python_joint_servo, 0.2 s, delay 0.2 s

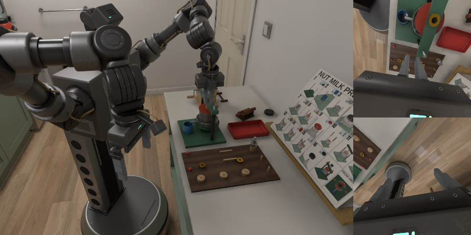R joints -17 142 34 109 -76 48 139, 422 -387 344, 0 0 -100, 0 -100 0, 110. L joints 131 15 -112 105 -69 36 120, 481 114 249, 0 -1 -100, 86 52 0, 14. Torso joints 643. Base. Camera 686 -755 768, -31 77 -56, 93 36 -2
right.servo_j([-0.294, 2.483, 0.594, 1.896, -1.330, 0.841, 2.426])
right.gripper.move(0.110)
left.servo_j([2.293, 0.264, -1.952, 1.828, -1.213, 0.628, 2.088])
left.gripper.move(0.014)
torso.move(0.643)
base.move(0.000, 0.000, 0.000)

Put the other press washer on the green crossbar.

right.servo_j([-0.293, 2.482, 0.594, 1.897, -1.330, 0.840, 2.425])
left.servo_j([2.307, 0.287, -2.007, 1.750, -1.240, 0.653, 1.970])
left.gripper.move(0.011)
